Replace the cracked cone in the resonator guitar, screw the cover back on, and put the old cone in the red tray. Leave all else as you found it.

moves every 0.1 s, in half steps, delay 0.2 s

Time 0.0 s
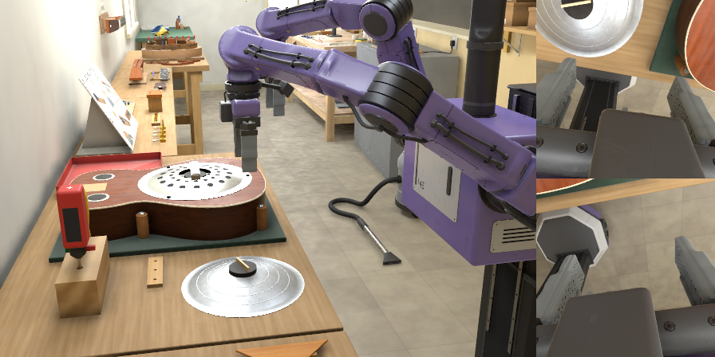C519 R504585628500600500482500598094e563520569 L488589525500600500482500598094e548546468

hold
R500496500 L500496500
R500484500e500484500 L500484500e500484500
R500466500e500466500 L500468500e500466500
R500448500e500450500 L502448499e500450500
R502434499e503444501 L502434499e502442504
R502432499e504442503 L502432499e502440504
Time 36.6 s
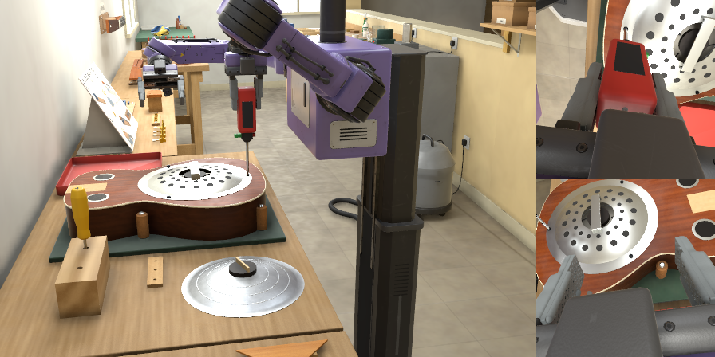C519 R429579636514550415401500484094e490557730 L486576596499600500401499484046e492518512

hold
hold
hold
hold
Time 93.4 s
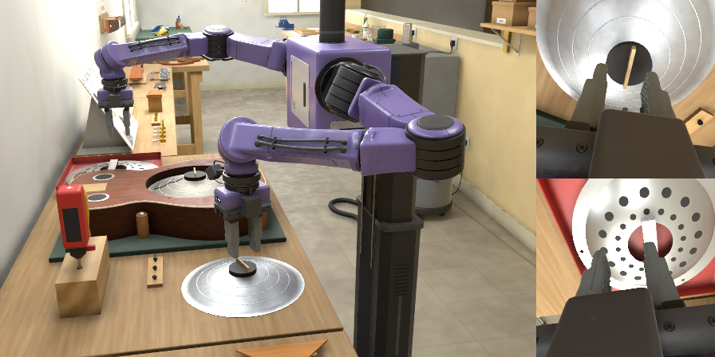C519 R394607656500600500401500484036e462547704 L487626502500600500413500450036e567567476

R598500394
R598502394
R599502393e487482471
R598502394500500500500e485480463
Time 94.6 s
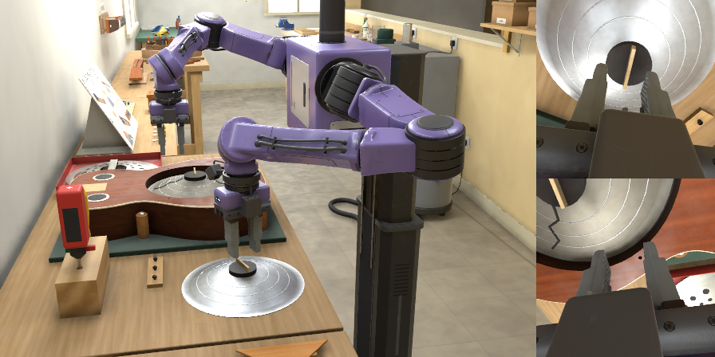C519 R440606605500600501401500484036e457537687 L487626502500600500413500450036e567568476

R558502435
R538508457
R522510477
hold
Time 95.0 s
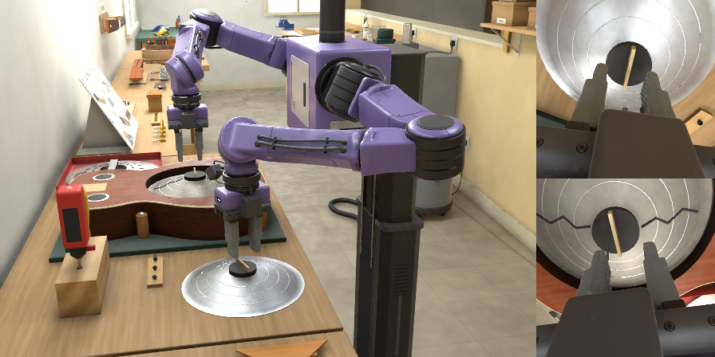C519 R452607592500600501401500484036e455534675 L487626502500600500413500450036e567567476

hold
hold
hold
hold
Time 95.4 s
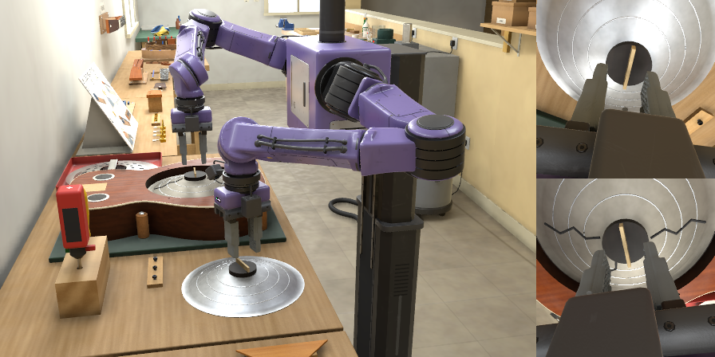C519 R454608590500600500401500484036e455534672 L487626502500600500413500450036e567567476

hold
R498502501
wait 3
R501506502 L497506499
R501512502 L495512498
R501522502 L493522499
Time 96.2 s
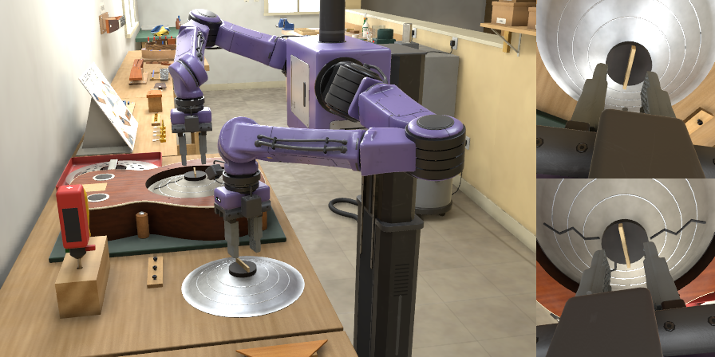C519 R454608590500600500401500484036e455534672 L487626502500600500413500450036e567567476

R501528502 L494528501
R500528500 L497530499
R502524499e495518498 L498526501
R500514500 L500516500
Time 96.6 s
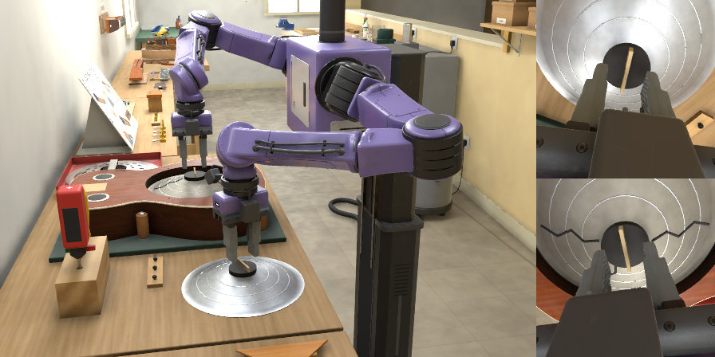C519 R454611590500600500401500484036e454536671 L486629502500600500413500450036e565567475

hold
hold
hold
R500500500500502500464 L500500500500502500464
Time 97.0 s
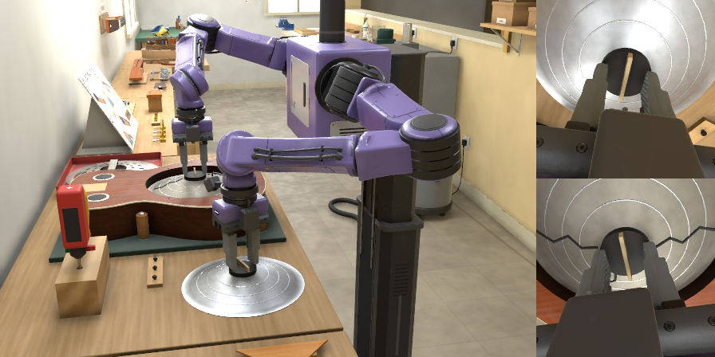C519 R454614590500600500401500484036e454537671 L486632502500600500413500450036e565567475

hold
hold
hold
hold
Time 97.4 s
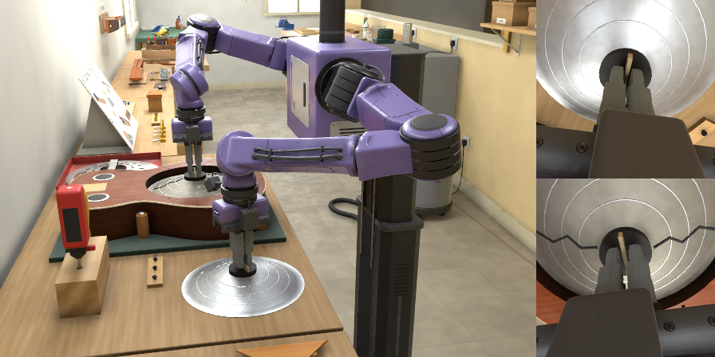C519 R454614590500600500401500484003e454537671 L486632502500600500413500451003e565567475

hold
R501488502 L500488500
R501474502 L500472500
R502450504 L500444500
R502432508e512468518 L501416502
R502432529 L501388506500502500500
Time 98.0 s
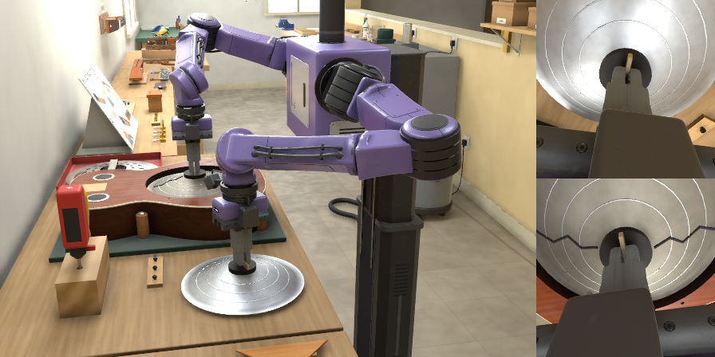C519 R454611590500600500401500485003e454535672 L486629501500600500413500451003e565567475

R502446555 L498374513500506500500
R501468588 L489378535500510500500
R502486614e531502615 L480396560500512500500
R502496632e540514631 L467428592499512498500
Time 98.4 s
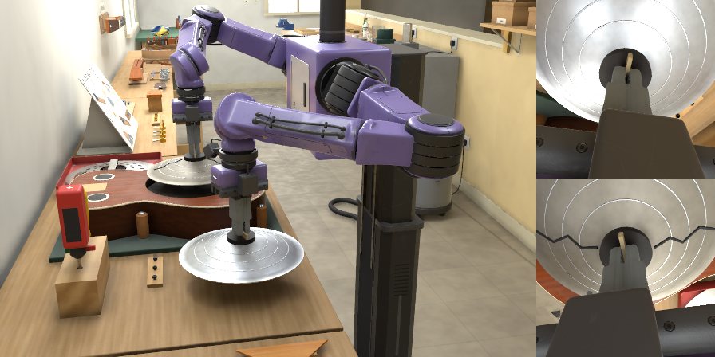C519 R454602595500600500401500484003e456531676 L486613502499600500412500452003e565566475

R503500641e553522637 L459458615499512498500
R502500644e565526635 L453480629500514500500
R505502645e578536633 L451494635502514499500
R505502645e588546628 L452498636503514501500
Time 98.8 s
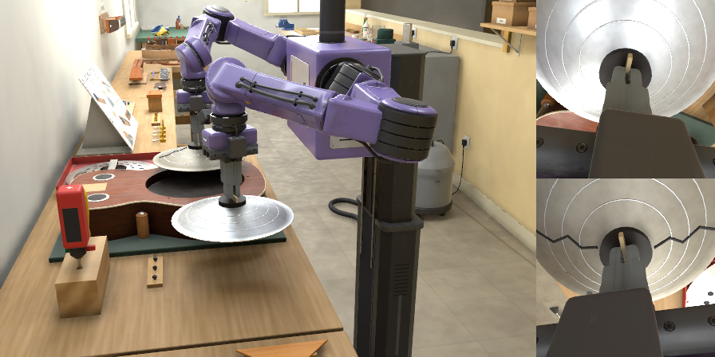C519 R454601616500600499401500485003e462532696 L480601517500600499409500459003e553559472

R506502644e600552619 L452500639503514501500
R505500645e611560611 L452500639503514501500
R505500645e618572598 L451502642503514501500
R505500645 L450502640503514501500
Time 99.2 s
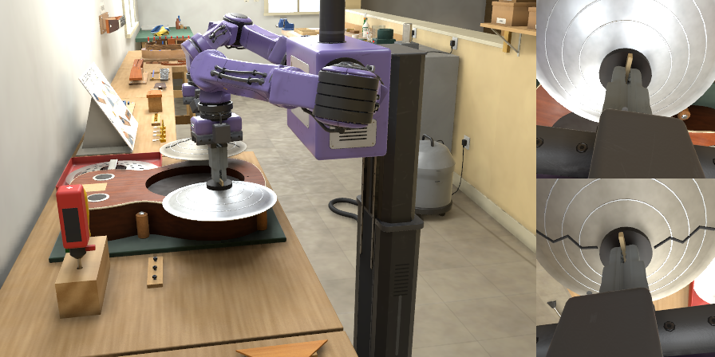C519 R455601639500600499401500484003e476539717 L473600538500600499406500466003e530546474

R505502645 L450502640503514501500
R505504645504500498500 L450502640503514501500e374484594
R504508640 L452502639503514501500
R504526627 L452500636503514501500
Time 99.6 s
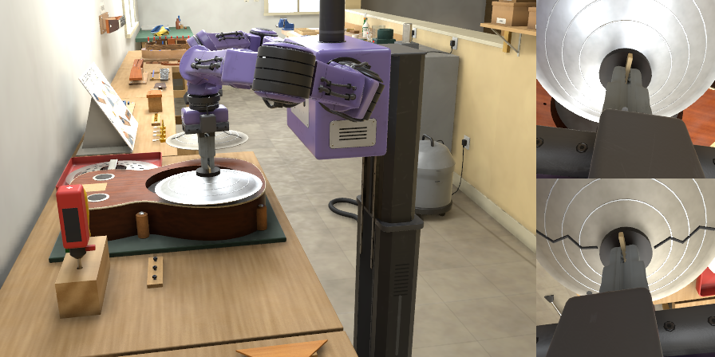C519 R455601662500600499401500484003e496551733 L465601560501600499404500473003e506538485

R504550606 L453502629503512501500
R503584573 L460514607501510502500
R501608545 L469526582501508502500
R501618522 L481536549
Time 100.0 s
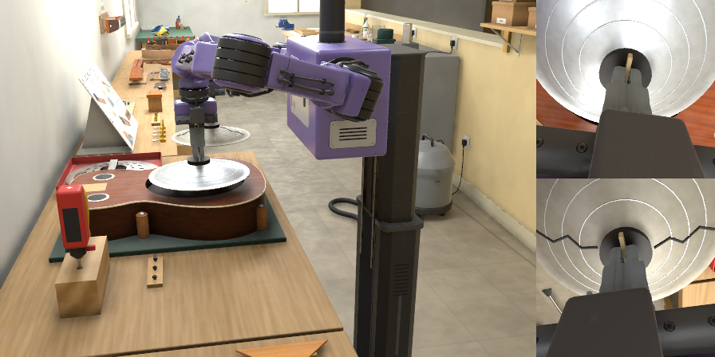C519 R456605681500600500401500484003e514563737 L457601582501600500402501481003e489536502

R502612508 L490536524
R503588501 L495526507
R502562499
R502540499 L500504500
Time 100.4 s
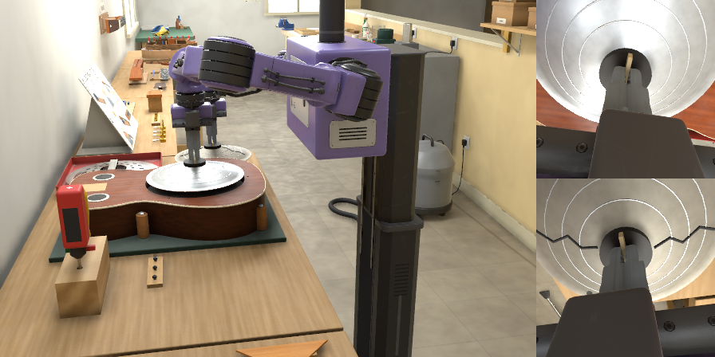C519 R456623686501600501401501484003e521568737 L454606590500600500401500483003e482538512

R500528500
R500520500
R500518500
hold
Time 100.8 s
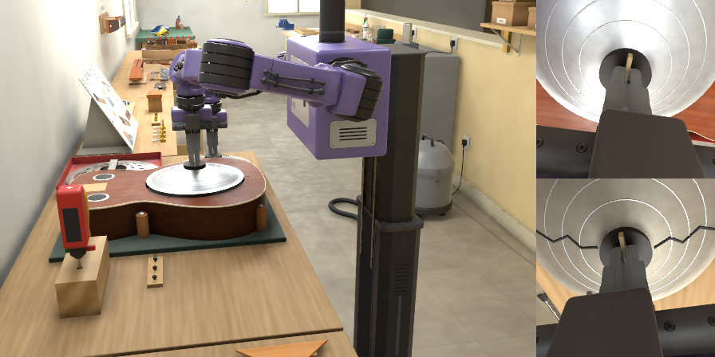C519 R456631685501600501401501484003e521568737 L454607590500600500401500483003e481539512

hold
hold
hold
L500500500
L500502500502500499500
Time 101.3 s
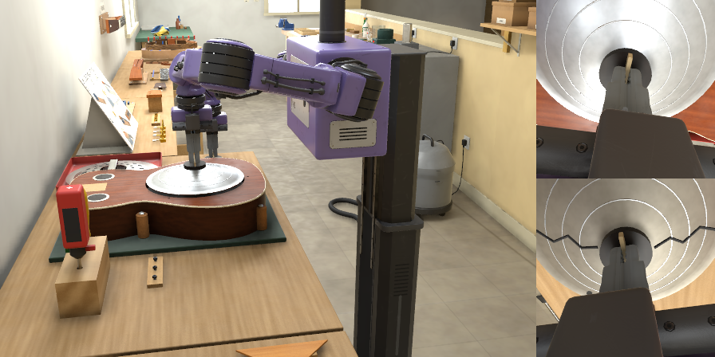C519 R456632685501600500401501484003e521568737 L454607590500600500401500483003e481539512

L500506500
L500510500
L500512500
L500514500
L500514500
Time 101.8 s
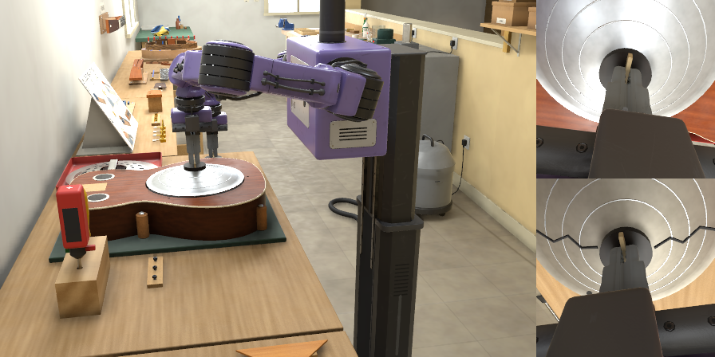C519 R456632685501600500401501484003e521568737 L454608590500600501401500483003e481539512

L500514500
L500514500
L500514500
L500514500
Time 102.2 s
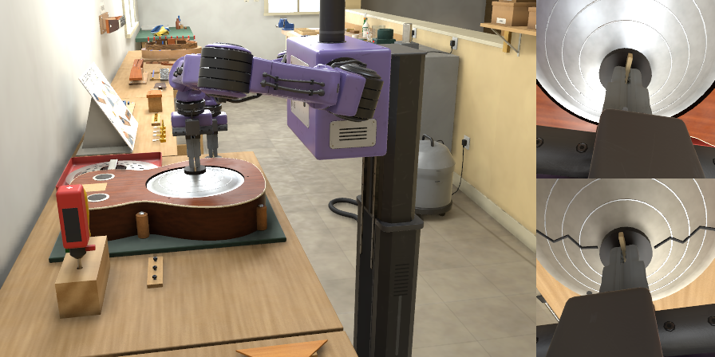C519 R456632685501600500401501484003e521568737 L454610590500600501401501483003e481541512

L500514500
L500514500
L500512500
L500508500
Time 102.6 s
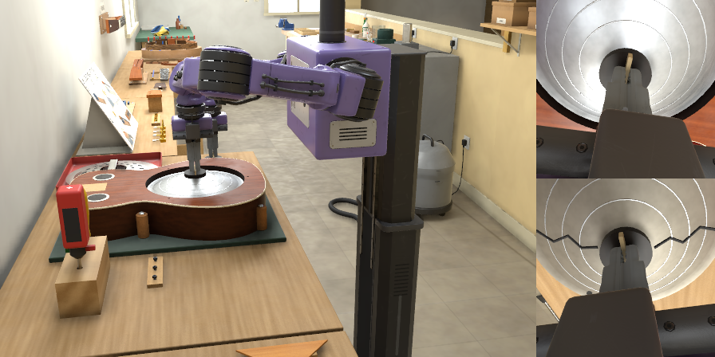C519 R456632685501600500401501484003e521568737 L454613590500600501401500483003e481542512

hold
hold
hold
R500502500500500500533 L500502500501500502523
hold
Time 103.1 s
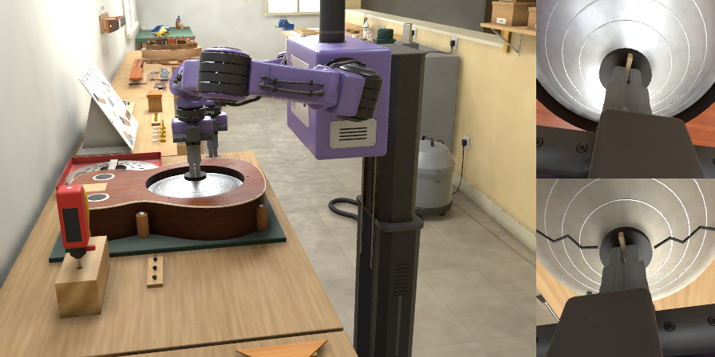C519 R456632685501600500401501484003e521568737 L454614590500600500401500483003e480542512

hold
hold
hold
L500498500
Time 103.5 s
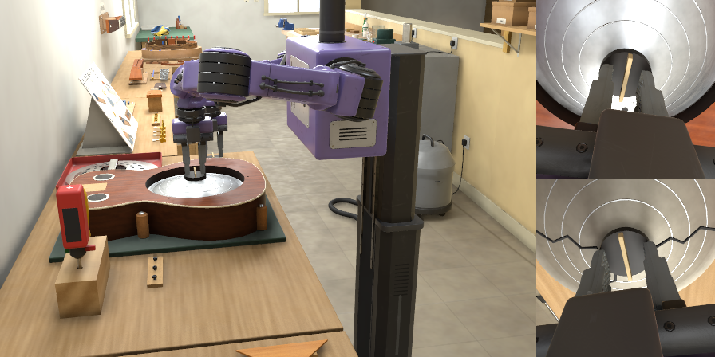C519 R456632685501600500401501484036e521568737 L454614590500600501401500483026e480542512

R500492500 L500492500
R500482500 L500482500
R500458500 L499470498
R500430500 L501460497
R495402498 L500464484500500500492
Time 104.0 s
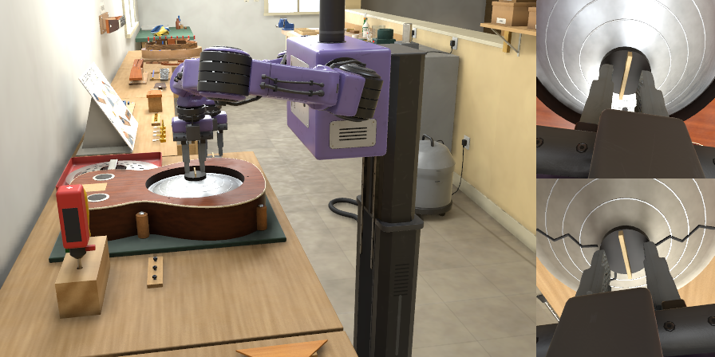C519 R456631685501600501401501484036e521568737 L454613590500600501401500483026e481542512

R486382496 L498476462
R463384490 L496488432
R431400485 L493496402
R400430478500498500514 L491500380
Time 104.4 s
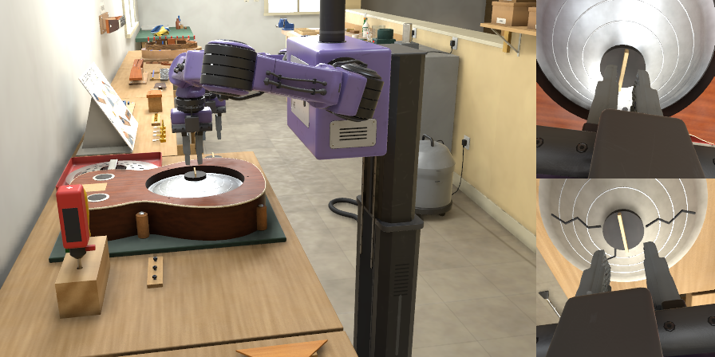C519 R455616685500600500401500485036e520568738 L454607587499600501401499483018e482539510

R377460473 L489500365499500498500
R364482470 L489502361
R358494471 L490500358
R355500471 L490500358e586514427
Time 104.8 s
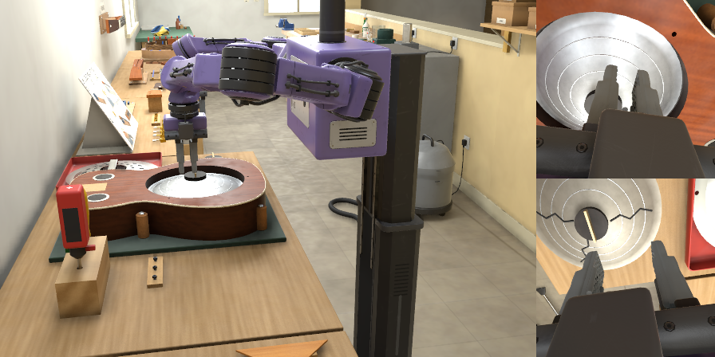C519 R439605682501600500401501484050e506558736 L452607568500600501401500483018e491539497

R353500471 L489500356e585518434
R353502470 L489500356
R353500470 L491500355
R355506471 L489500356
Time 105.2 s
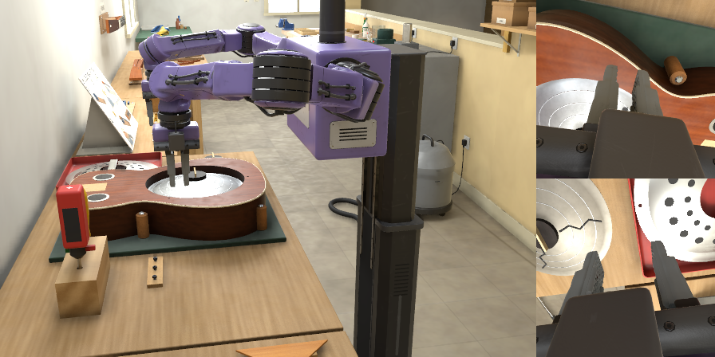C519 R416604678501600500401501484050e486547727 L450607545500600501401500483018e505541485

R358514471 L489502356
R373536475e414518398 L488514362
R394566479e430540410 L486534372497500499500
R425594488 L482564394
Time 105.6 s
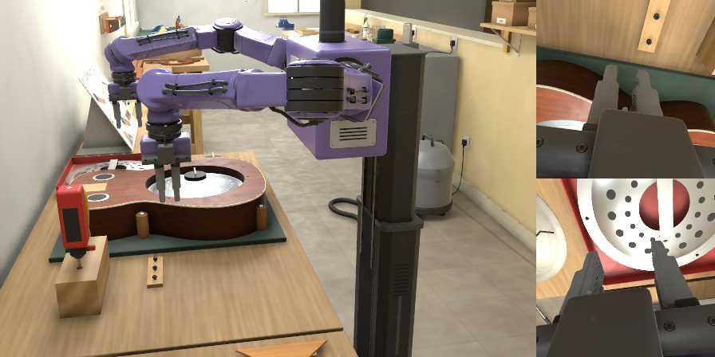C519 R393605673501600500401501484050e469542712 L449607522500600501401500483018e518543478

R456610494 L480594424
R479604500 L480612454
R495582503 L481616476
R499552503 L483600489
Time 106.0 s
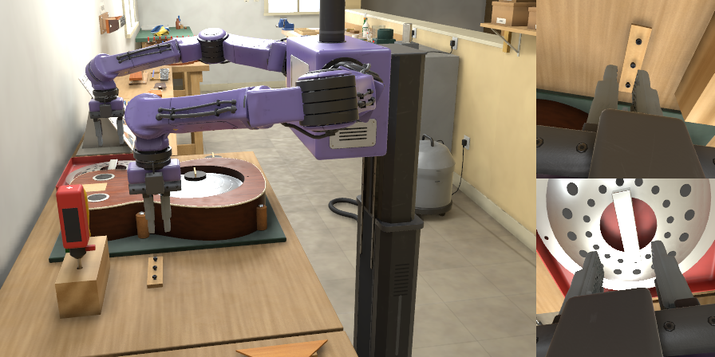C519 R381619670501600500401501484050e459549699 L446618506501600501401501483018e523547475

R501526502 L485574497
L488546499
R501504502
hold
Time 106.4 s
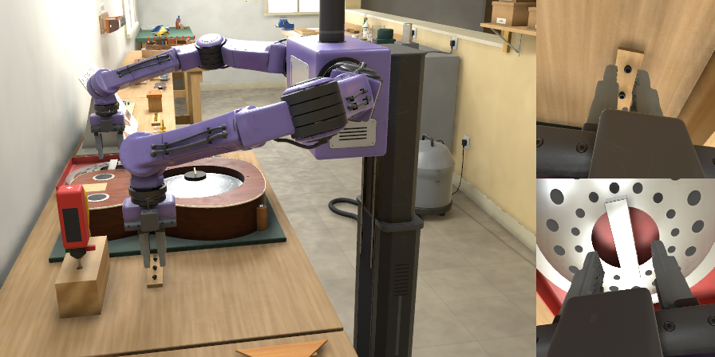C519 R381627670500600500401500484050e458553697 L443633504501600500401501483018e518551476

hold
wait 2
R500508500 L500506500
R500516500 L500512500501502502500
R500528500 L500518500
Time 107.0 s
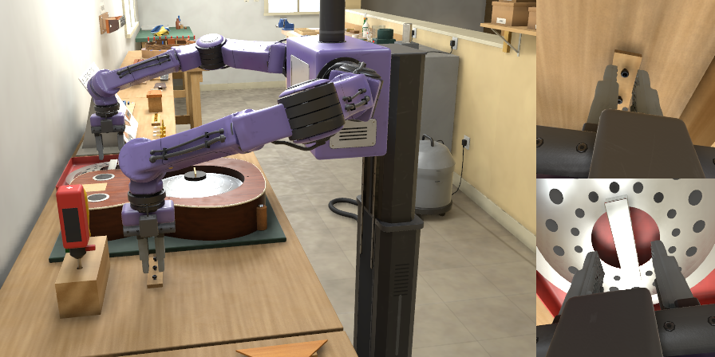C519 R381628670500600500401500484050e458553697 L443635504500600500401500483018e517552477

R500534500498500501500 L500522500
R500534500 L500522500
R500530500 L500520500
R500520500
